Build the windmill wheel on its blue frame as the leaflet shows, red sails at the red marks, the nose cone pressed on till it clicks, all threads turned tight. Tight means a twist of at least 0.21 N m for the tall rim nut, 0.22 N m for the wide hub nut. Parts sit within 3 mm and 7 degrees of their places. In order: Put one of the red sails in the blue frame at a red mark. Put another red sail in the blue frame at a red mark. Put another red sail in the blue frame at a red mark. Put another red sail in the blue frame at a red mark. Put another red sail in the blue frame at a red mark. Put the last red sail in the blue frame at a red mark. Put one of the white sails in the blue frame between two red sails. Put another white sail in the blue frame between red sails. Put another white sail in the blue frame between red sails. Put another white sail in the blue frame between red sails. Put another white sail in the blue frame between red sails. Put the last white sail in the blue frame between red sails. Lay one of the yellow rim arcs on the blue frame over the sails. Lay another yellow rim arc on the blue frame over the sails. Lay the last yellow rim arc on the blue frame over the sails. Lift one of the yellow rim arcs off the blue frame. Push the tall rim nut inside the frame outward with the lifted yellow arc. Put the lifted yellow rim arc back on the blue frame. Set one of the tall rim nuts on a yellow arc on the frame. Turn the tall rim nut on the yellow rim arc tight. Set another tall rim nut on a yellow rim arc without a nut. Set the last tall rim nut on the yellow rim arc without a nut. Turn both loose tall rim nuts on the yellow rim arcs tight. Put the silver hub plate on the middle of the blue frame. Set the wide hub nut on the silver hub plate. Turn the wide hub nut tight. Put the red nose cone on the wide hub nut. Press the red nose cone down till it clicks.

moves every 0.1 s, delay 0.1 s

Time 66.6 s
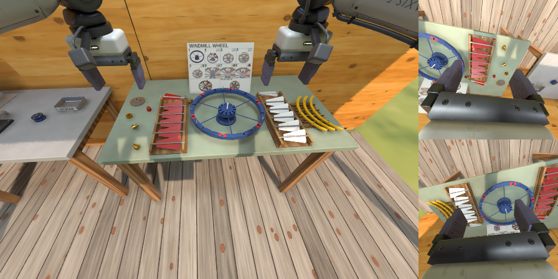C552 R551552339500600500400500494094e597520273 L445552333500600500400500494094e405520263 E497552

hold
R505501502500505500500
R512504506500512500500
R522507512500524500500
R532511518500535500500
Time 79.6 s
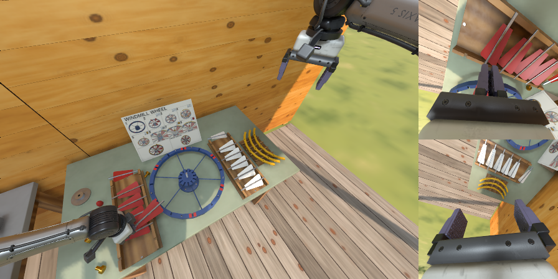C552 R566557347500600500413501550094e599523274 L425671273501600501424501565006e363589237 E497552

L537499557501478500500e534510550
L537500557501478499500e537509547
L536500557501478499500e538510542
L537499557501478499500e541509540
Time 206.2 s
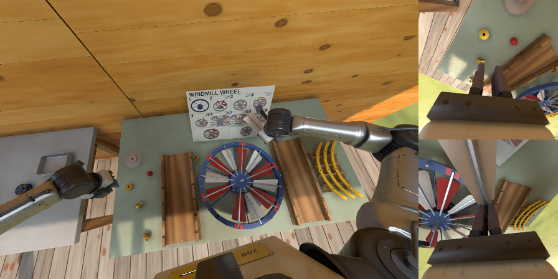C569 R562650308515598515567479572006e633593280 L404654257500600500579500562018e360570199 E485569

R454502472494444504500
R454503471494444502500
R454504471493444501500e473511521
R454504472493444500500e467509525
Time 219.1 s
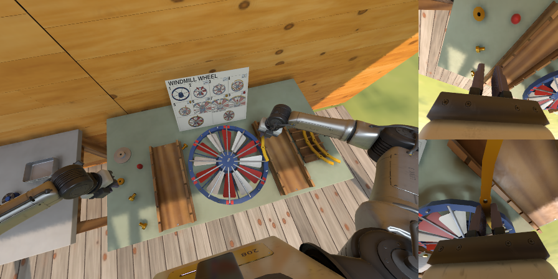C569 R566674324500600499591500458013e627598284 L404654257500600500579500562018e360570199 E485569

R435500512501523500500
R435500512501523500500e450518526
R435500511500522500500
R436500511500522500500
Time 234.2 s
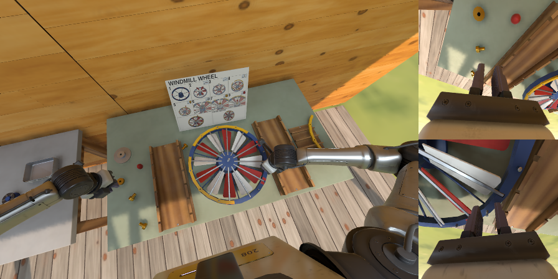C569 R577676284500600499578501562026e647587263 L404654257501600500579500562018e360570199 E485569

R561500526501506499500
R561500526501506500500
R561500525500506500500
R560501525500505500500
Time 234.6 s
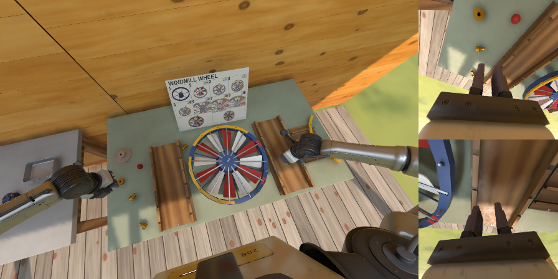C569 R602676295500600500583500555026e652577255 L404654257501600500579500562018e359570199 E485569

R557503524500505500500
R555507522500505500500
R551512521500505500500
R548515520500505499500
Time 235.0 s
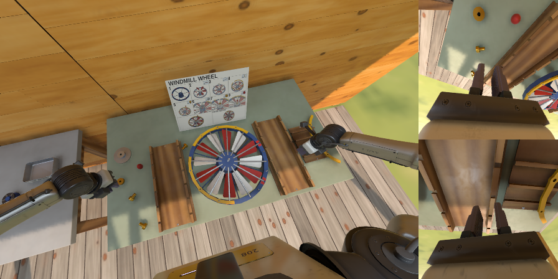C569 R626678305500600499587501549026e653575253 L404654257501600500579500562018e359570199 E485569

R546517520501504499500
R546517519501504500500
R544517518500504500500e492512514
R540516516500504500500e491514515
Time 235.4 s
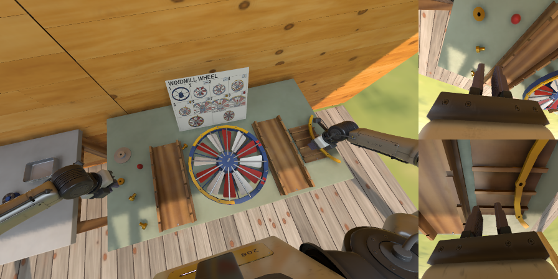C569 R642684312500600500590500544026e652579256 L404654257500600500579500562018e360570199 E485569

R530511514501503499500
R521508508500502499500
R510504504
hold
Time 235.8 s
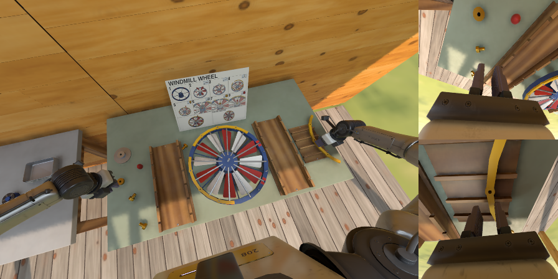C569 R656689317500600500592500540026e649584261 L404654257500600500579500562018e360570199 E485569

hold
hold
hold
R500508499
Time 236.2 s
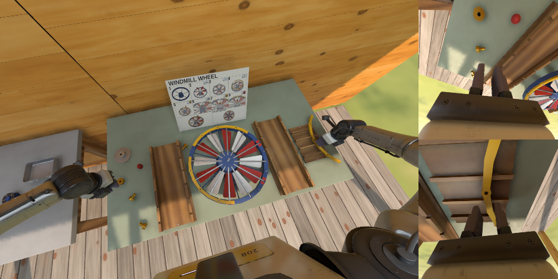C569 R656689318500600500592500540026e649584261 L404654257500600500579500562018e360570199 E485569

R501516498
R500520498
R500517499
R500510500
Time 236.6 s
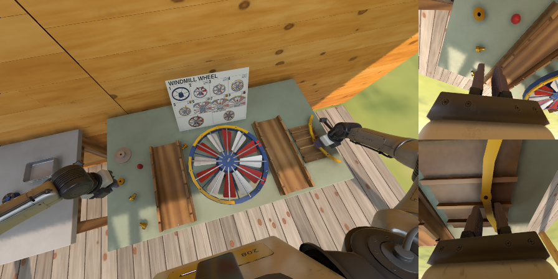C569 R656695317500600500592500540026e647588262 L404654257500600500579500562018e360570199 E485569

hold
hold
hold
R500500500500500500474
hold
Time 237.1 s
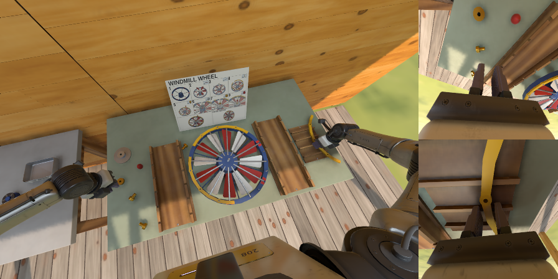C569 R656697317500600500592500540026e646590263 L404654257500600500579500562018e360570199 E485569

hold
hold
hold
hold
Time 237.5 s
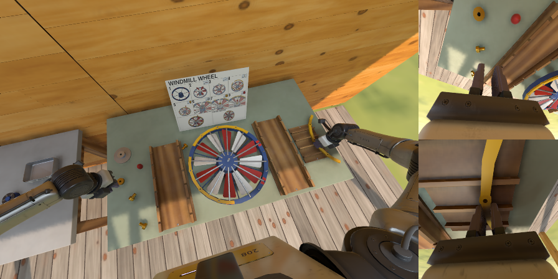C569 R656697317500600500592500540013e646590263 L404654257501600500579500562018e360570199 E485569

R500496500
R500490500
R500486500
R498487500500498500500
R489485496500490500500
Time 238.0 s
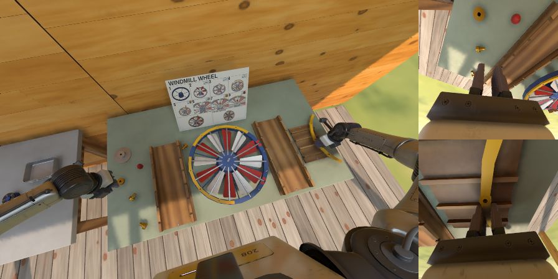C569 R656693317500600500592500540013e647587262 L404654257501600500579500562018e360570199 E485569

R476481491500479500500
R464476485500467500500
R453474482500457501500
R445474479499451501500
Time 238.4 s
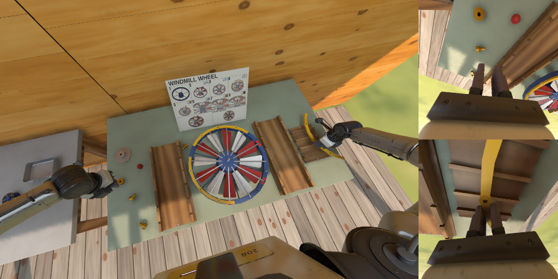C569 R645685313501600500572500569013e652578256 L404654257501600500579500562018e360570199 E485569

R442476478499449501500
R442479477500448500500
R442485477500447500500
R440492477499446501500
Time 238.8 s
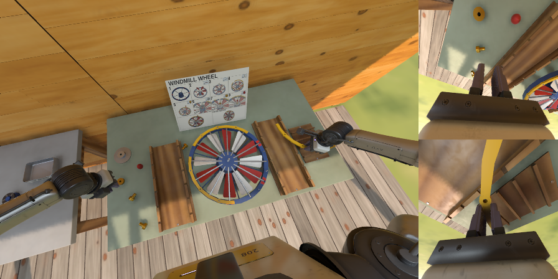C569 R625676305501600500518500598013e654574253 L404654257501600500579500562018e360570199 E485569

R439498477499446501500
R439500477500446501500
R440500476500446501500
R442500477500448500500e486519524
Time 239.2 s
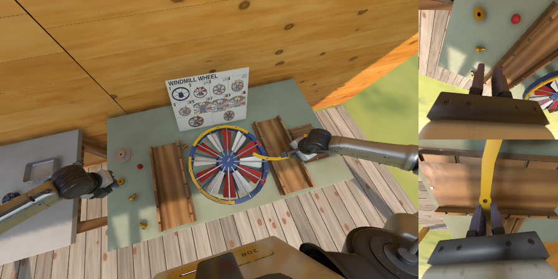C569 R598674294500600500436500577013e651580258 L404654257500600500579500562018e360570199 E485569

R444500478500450500500e483522526
R453499483500458500500e483521523
R466500486499470500500e487516517
R481500492499482500500
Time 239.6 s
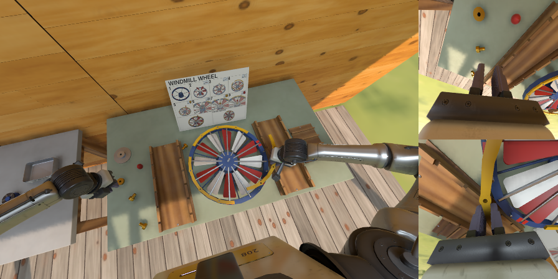C569 R579674286501600500404501527013e646587265 L404654257500600500579500562018e360570199 E485569

R493500497
hold
hold
R501504500500500501500
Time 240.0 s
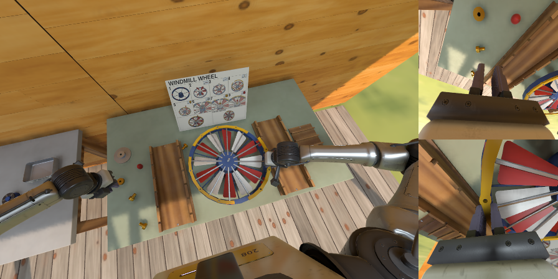C569 R574674284501600500401501512013e643589268 L404654257500600500579500562018e360570199 E485569

R501509500
R501512499500500501500
R500512500
R500511500
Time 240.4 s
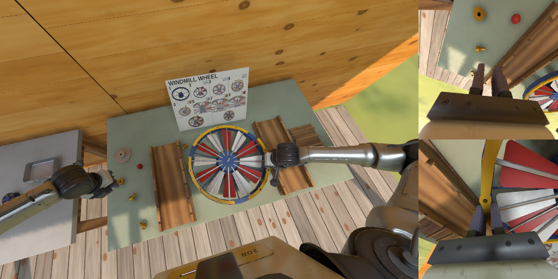C569 R574678284500600500401500512013e643590268 L404654257500600500579500562018e360570199 E485569

R500510500
R500508500
R500506500
R500503500
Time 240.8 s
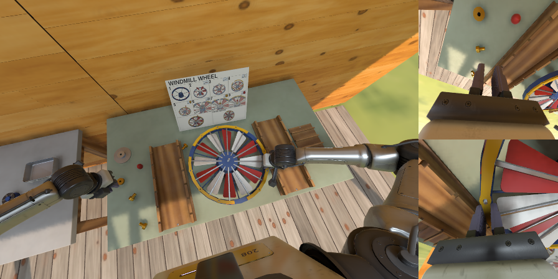C569 R574682284500600500401500512013e642592269 L404654257500600500579500562018e360570199 E485569

hold
hold
R500500500500500500510 L500500500500500500521
R500500500500500500509
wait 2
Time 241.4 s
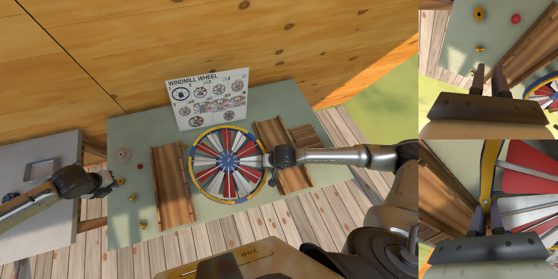C569 R574682284500600500401500512021e642593269 L404654257500600500579500562018e360570199 E485569

hold
hold
hold
hold
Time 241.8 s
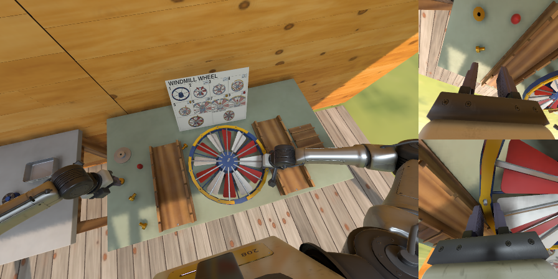C569 R574682284500600500401500512022e642593269 L404654257500600500579500562039e360570199 E485569

R500498500 L504500504500497500500
R500494500 L511500510499491501500
R502484502500502500500 L522500522499482503500
R506472505500504500500 L534500535498472504500
R514462511500508500500 L544500543496464505500
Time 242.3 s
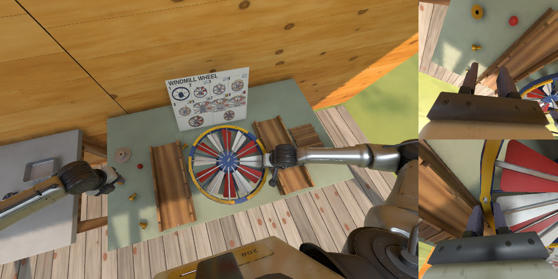C569 R574679284500600500401500513022e643591268 L408654261499600499570502571039e361571207 E485569

R523457518500514500500 L550500547495460505500e530506577
R531458525500520500500 L551500548495459504500
R536463528500523500500 L551499548495459503500
R540472532500526500500 L551500547494459503500
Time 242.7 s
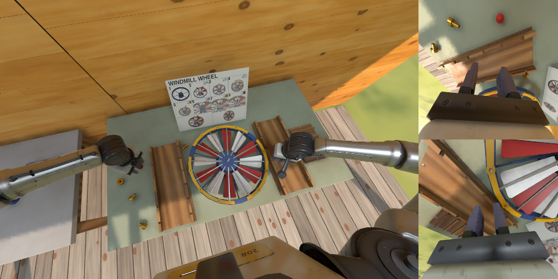C569 R584661292500600500406499534022e651577259 L429654282495599490517511598039e376575243 E485569

R544483535500529500500 L551500547493459502500
R545492537500530500500 L549505545493462501500e546514544
R544497535500529500500 L543513540495466500500e543517535
R537499529500524500500 L535525533496472499500e539523526
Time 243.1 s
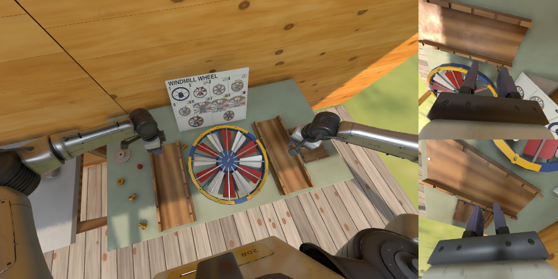C569 R599655305499600500424500565022e653572255 L447655299500598480468519593039e390580258 E485569

R527500520500517500500 L527538525497478499500e534529517
R515501511500510500500 L521546520498482499500e533532513
R506501505 L519550518498484499500e534535509
L518550518498485499500e536535507
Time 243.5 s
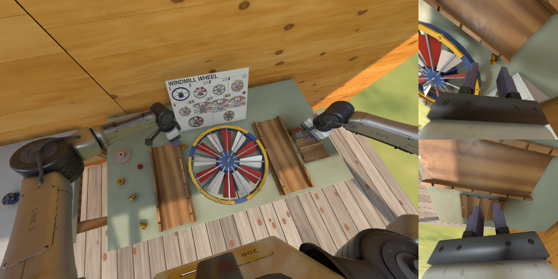C569 R612655314499600500444500583022e653572254 L461671312510596475437525573039e409594268 E485569

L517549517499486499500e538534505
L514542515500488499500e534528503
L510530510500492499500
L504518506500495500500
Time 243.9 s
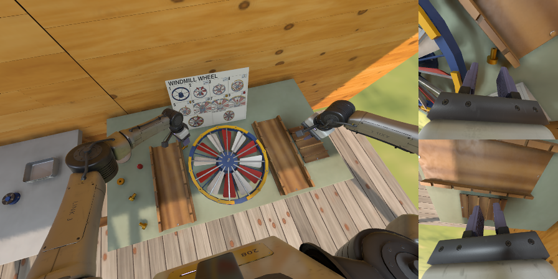C569 R612655314499600500444500583022e653572254 L468689318516596475425528559039e423606269 E485569

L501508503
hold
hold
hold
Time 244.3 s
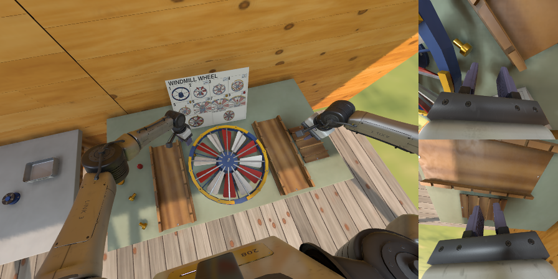C569 R612655314499600500444500583022e653572254 L469692319517595475423528557039e425607269 E485569

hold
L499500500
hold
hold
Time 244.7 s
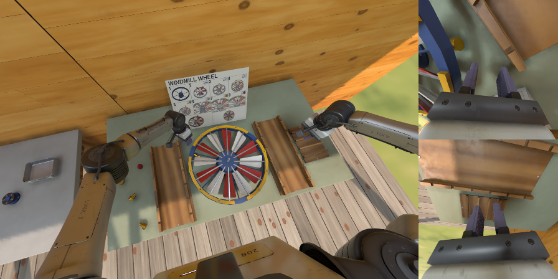C569 R612655314499600500444500583022e653572254 L469692319517596476423528557039e425607269 E485569

hold
L499495499500496501497
L498490498499491502500
L496483497498483504500
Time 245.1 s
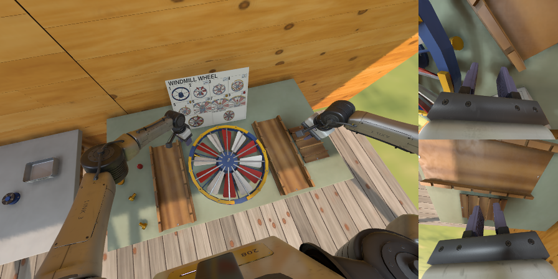C569 R612655314499600500444500583022e653572254 L469690319517596476421527554039e423606269 E485569

L496480495497476506500
L495482493495469507500
L496488490493466507500e485490498
L497493490492464506500e487493497
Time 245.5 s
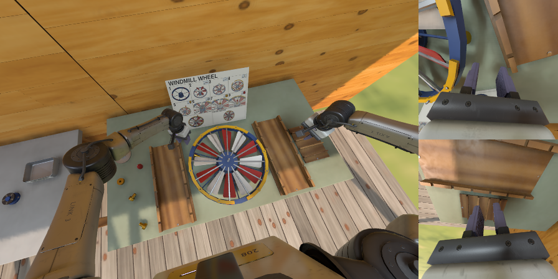C569 R612655314499600500444500583022e653572254 L467683317517596477405522521036e416601268 E485569

L498496490491463506500e488496495
L498498489490463505500e488500494
L498498489490462503500e486500493
L499498490490462501500
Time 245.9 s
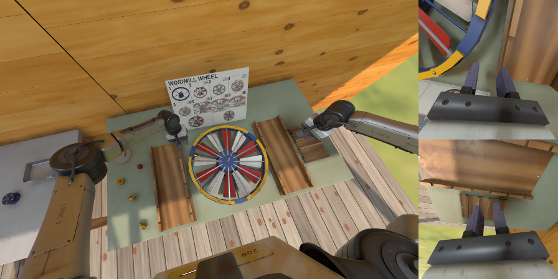C569 R612655314499600500444500583022e653572254 L466682312522594475406513468036e410600266 E485569

L499498490490462500500
L500499490490462499500
L501502490490463498500
L504506491491467497500e487506488
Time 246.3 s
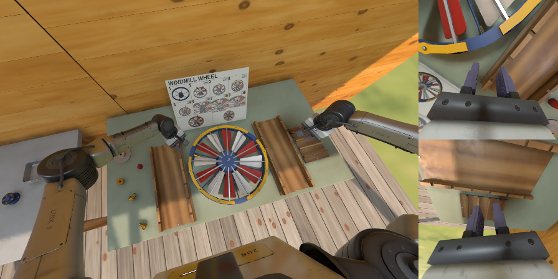C569 R612655314499600500444500583022e653572254 L466681308535591478436506423036e403602261 E485569

L506510492493472497500e491507489
L506511493496479497500e494507492
L505509495498486498500
L503505498
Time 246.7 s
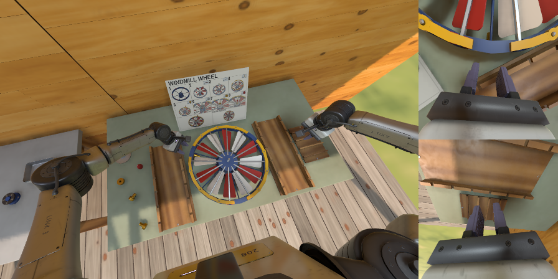C569 R612655314499600500444500583022e653572254 L468685306545588484466501406036e401604258 E485569

L501502500
L500500500500500500500
hold
hold
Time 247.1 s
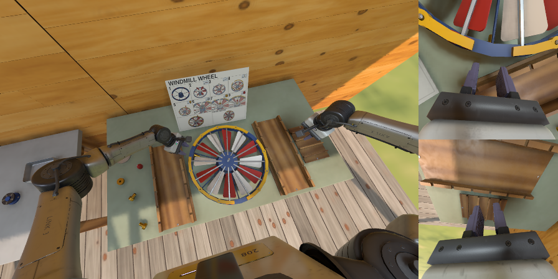C569 R612655314499600500444500583022e653572254 L469686305546588486472500404036e401605257 E485569

L502504500
L505508499
L508513498
L509516497
